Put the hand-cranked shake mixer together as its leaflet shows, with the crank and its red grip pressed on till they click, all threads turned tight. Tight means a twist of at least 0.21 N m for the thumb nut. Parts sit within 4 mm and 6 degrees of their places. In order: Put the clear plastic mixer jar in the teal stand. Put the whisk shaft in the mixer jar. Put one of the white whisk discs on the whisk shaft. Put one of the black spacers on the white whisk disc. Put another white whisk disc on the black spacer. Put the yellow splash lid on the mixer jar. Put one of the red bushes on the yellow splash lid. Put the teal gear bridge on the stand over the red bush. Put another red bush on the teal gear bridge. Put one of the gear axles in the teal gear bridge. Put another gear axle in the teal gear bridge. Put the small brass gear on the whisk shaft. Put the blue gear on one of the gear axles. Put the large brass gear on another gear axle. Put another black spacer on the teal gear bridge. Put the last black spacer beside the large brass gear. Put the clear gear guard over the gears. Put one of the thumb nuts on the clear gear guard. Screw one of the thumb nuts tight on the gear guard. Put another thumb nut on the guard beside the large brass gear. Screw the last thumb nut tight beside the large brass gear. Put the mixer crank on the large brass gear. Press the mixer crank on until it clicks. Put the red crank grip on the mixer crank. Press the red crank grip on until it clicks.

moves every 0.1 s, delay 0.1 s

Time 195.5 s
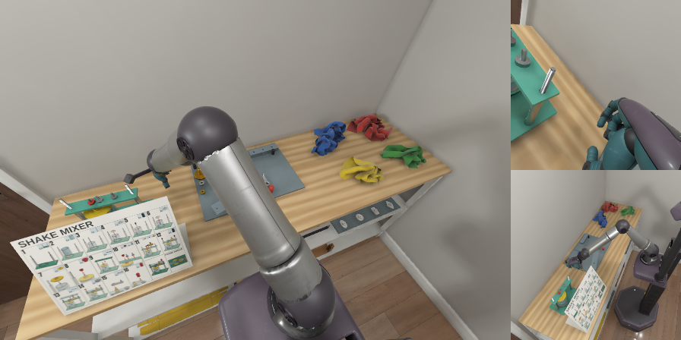C549 R408671381500600501437499578019t517523607i517571608m506543574r490540566l479539559e479559321

R549547521500497500500
R548548521499497500500
R547550520
R543549519500497500500
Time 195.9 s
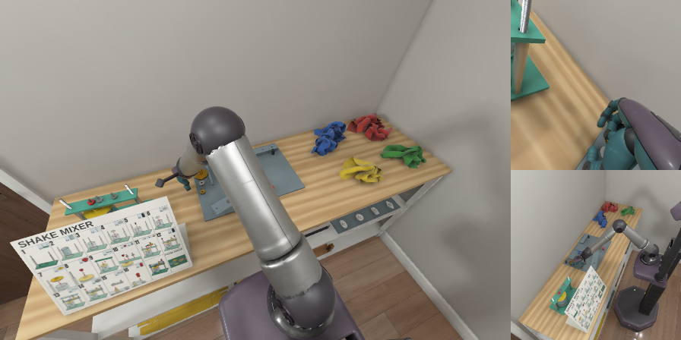C549 R423686388500600500434500575019t517523607i517571608m506543574r490540566l479539559e482566330

R535543515e501528523
R526535511500498500500e498524517
R516523506e498517511
R509512503
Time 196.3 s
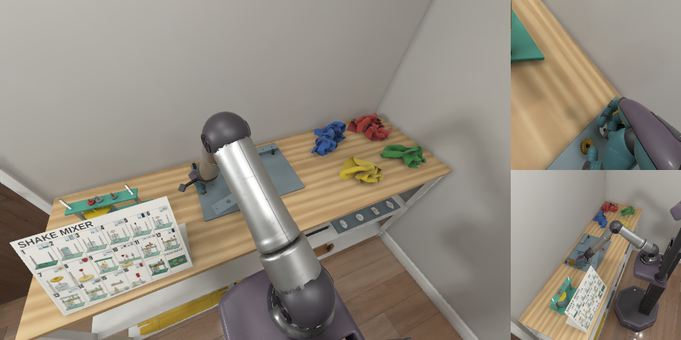C549 R433699393500600500432500574019t517523607i517571608m506543574r490540566l479539559e482574336

hold
hold
hold
hold
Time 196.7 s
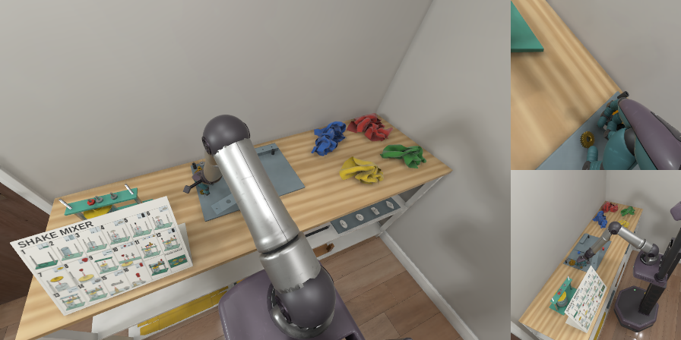C549 R434701394500600500432500573019t517523607i517571608m506543574r490540566l479539559e481575337

hold
hold
hold
R501500499
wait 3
R500509499
R500519500
R500521499
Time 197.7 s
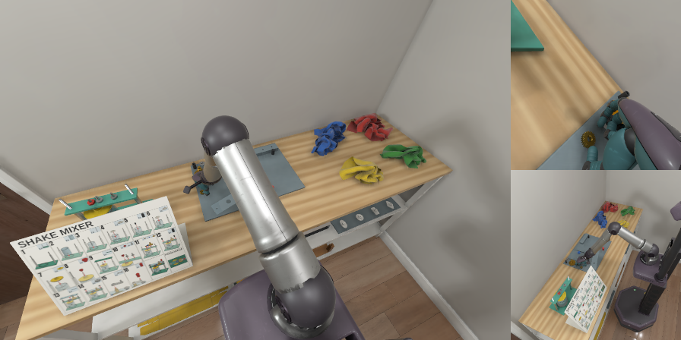C549 R434704394500600500432500573019t517523607i517571608m506543574r490540566l479539559e480577337

R500516500t501505500i501495500
R501509500
Ri501495500
R501502499i500495500
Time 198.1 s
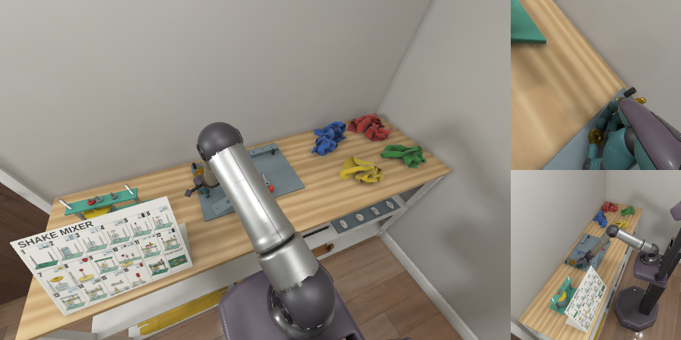C549 R434708394500600500432500574012t518527607i518566608m506543574r490540566l479539559e477580337

R502502499500500499500t500502500i500495500
Ri500495500
Rt500504499i501495500
Rt500501499i500499499
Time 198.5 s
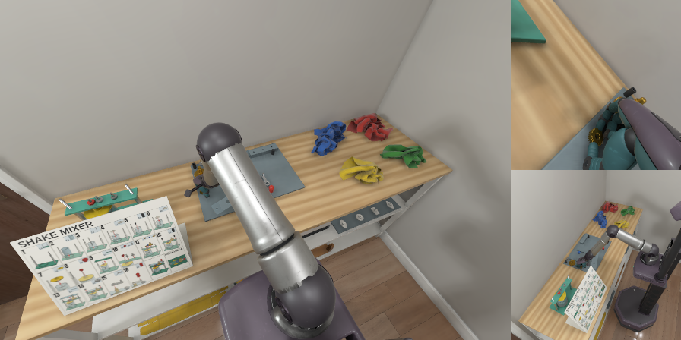C549 R434708394500600500432500574009t518529607i518562608m506543574r490540566l479539559e477580337

R502502498t500503498i501497498m500500498r500500498l500500499
Rt501505498i501495498m500500497r500500497l500500497
R502500498m500500497r500500497
R502493498t500505498i501493498m500500497r500500497l501500497
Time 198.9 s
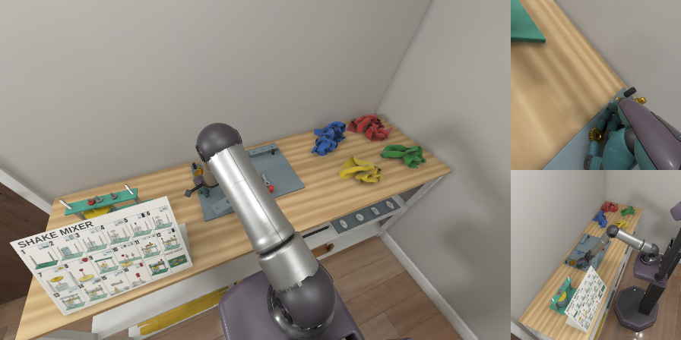C549 R434708394500600500432500574008t518530606i518563607m506543571r490540563l479539557e477580337

R502485498m500500497r500500497
R501476499m500500497r500500497l501501498
R501471499i501493497m500500497r500500497l500500498
R501476500m500500497l500500498
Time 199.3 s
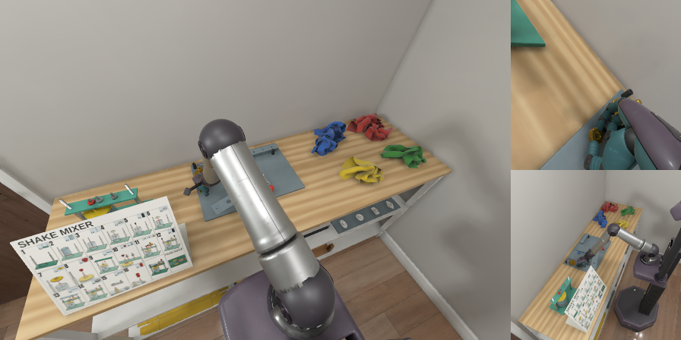C549 R434703394501600500432501574007t518530606i518562608m506543567r490540560l479540554e480576337

Rm500500497r500501498l500500498
hold
Rm500501498r500501498l500501498
hold
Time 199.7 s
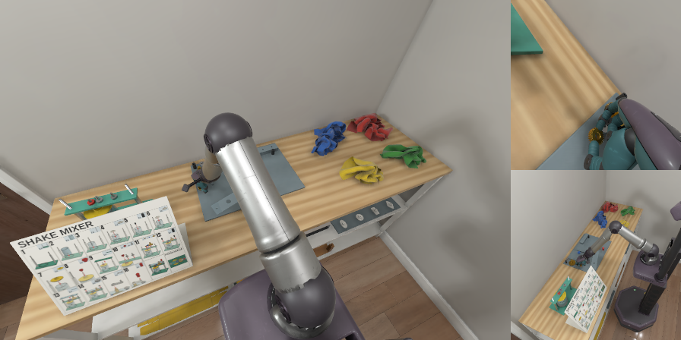C549 R434699394501600500432501574007t518530606i518562608m506544564r490541557l479540552e483573337

hold
R497485498m500501499r499502499l500501499
R491471497
R479457495500501501500
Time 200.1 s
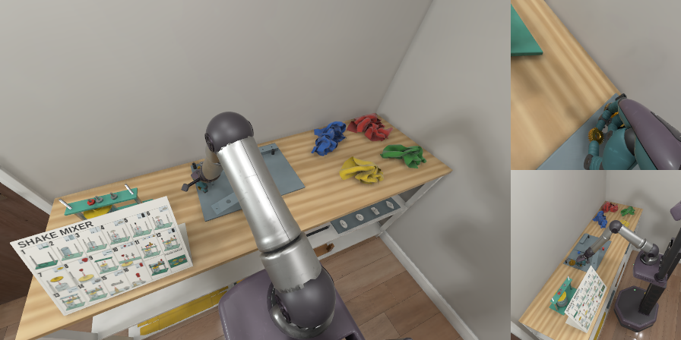C549 R433696393501600500432501574008t518530606i518562608m506545563r490542556l478542551e485571336

R468449493
R456448491
R449449490500501500500
R444453488
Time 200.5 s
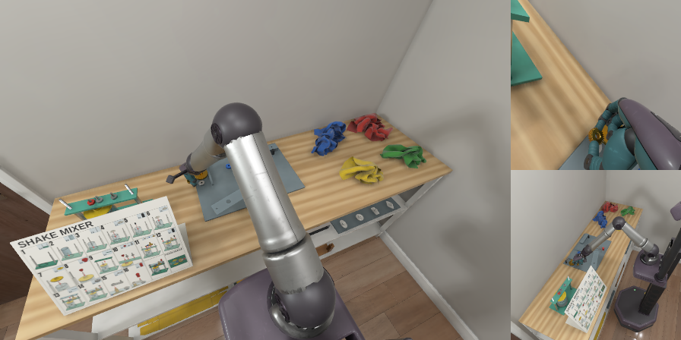C549 R420681391500600500433500574008t518530606i518562608m506545563r490543556l478542550e488565333

R441456486500501500500
R439458485
R437461484500502501500e477505491
R436464483e474510491
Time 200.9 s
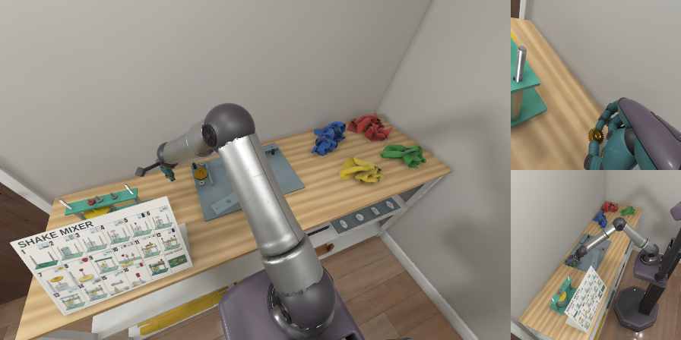C549 R401667387500600500434500575008t518530606i518562608m506545563r490543556l478542550e483564330

R435467482e470514491
R435469481e467518490
R434471479500501500500e463522488
R434474477e460527486
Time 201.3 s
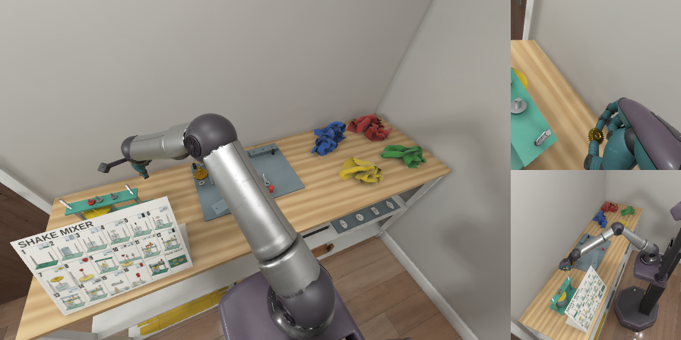C549 R380658382500600500435500576008t518530606i518562608m506545563r490543556l478542550e473569326

R434478474501502501500e458532484
R435483470
R437489466501502501500
R443499460
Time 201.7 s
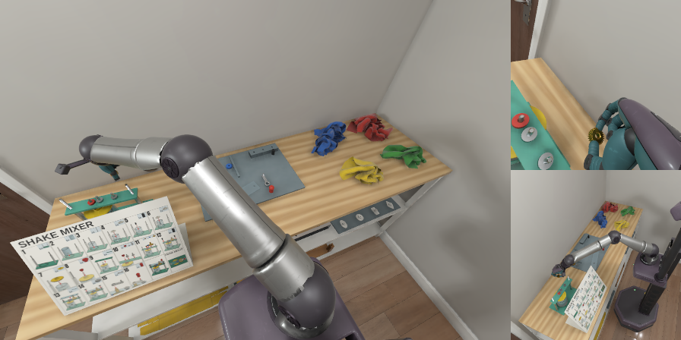C549 R359652373500600500436500577008t518530606i518562608m506545563r490543556l478542550e460580321

R452510456
R469518458500501500500
R484521465
R495516478
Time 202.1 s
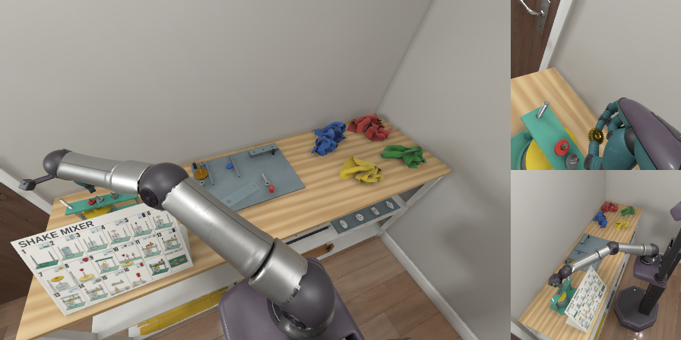C549 R347657361500600500437500578008t518530606i518562608m506545563r490543556l478542550e451589313

R500509488
R501503495500500501500
hold
hold
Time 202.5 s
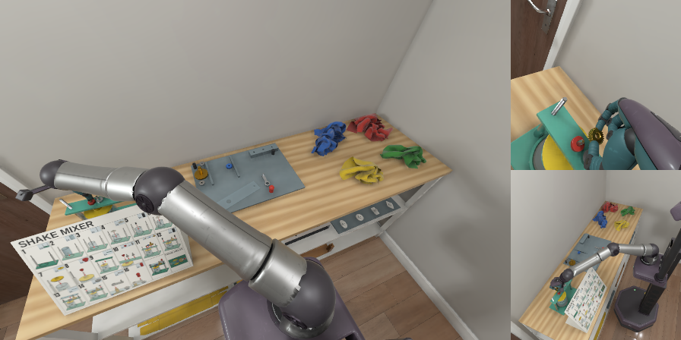C549 R346659358499600500437499578008t518530606i518562608m506545563r490543556l478542550e450588312

hold
R501501492
R500504487
R500506486
R501507491
